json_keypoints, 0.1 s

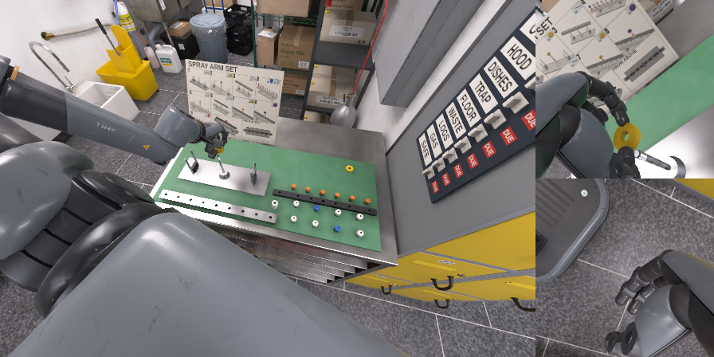R 13 -338 642, -78 0 -62, 62 1 -78, 32, tips 17 23 124, 26 71 125, 6 71 124, -15 71 121. L 404 403 1055, -1 1 -100, -96 -28 0, 12, tips 17 -26 107, 26 -65 109, 6 -45 65, -13 -42 58. Base. Head 31 57. Camera 109 35 1559, 47 27 -84, 51 -86 0
{"right": {"points": [107.0, -337.7, 716.5, -2.9, -338.0, 661.7, 29.3, -337.6, 621.4], "thumb": [17.0, 22.7, 123.9], "index": [25.7, 70.9, 124.7], "middle": [5.6, 70.7, 124.2], "ring": [-14.7, 71.1, 121.2]}, "left": {"points": [404.2, 401.6, 1174.6, 388.1, 398.4, 1054.7, 418.9, 407.4, 1054.6], "thumb": [16.8, -26.4, 107.5], "index": [25.6, -64.9, 109.4], "middle": [5.6, -44.9, 65.3], "ring": [-13.5, -42.1, 58.2]}, "base": [0.0, 0.0, 0.000], "head": [0.533, 1.001]}

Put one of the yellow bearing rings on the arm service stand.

{"right": {"points": [107.2, -337.6, 716.6, -2.5, -337.9, 661.6, 29.4, -337.5, 621.7], "index": [25.7, 70.7, 123.9], "middle": [5.6, 70.0, 124.7], "ring": [-15.0, 71.0, 121.3]}, "left": {"points": [398.6, 411.2, 1177.5, 388.4, 409.5, 1057.6, 407.5, 415.3, 1057.5], "thumb": [17.8, -28.0, 106.4], "index": [25.6, -60.0, 107.6], "middle": [5.6, -45.0, 65.3], "ring": [-13.2, -41.3, 58.8]}}
